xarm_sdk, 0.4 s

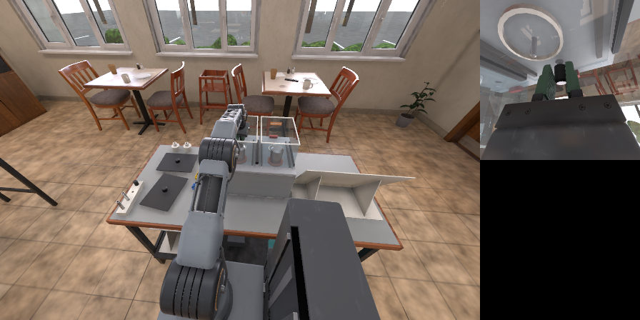R 37 -682 978, -7 -33 -94, 97 -23 1, 20. Base. Head -83 43. Camera -50 84 1529, 9 -73 -68, -99 -12 0
arm.set_servo_cartesian([37.3, -682.3, 978.0, 179.6, 20.0, 76.6])
arm.set_gripper_position(185)
base.move(0.0, 0.0, 0.0)
head.move(-83.1, 43.0)

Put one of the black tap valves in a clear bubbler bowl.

arm.set_servo_cartesian([37.2, -682.5, 977.9, 179.8, 19.5, 76.6])
arm.set_gripper_position(284)
base.move(0.1, 0.0, 0.0)
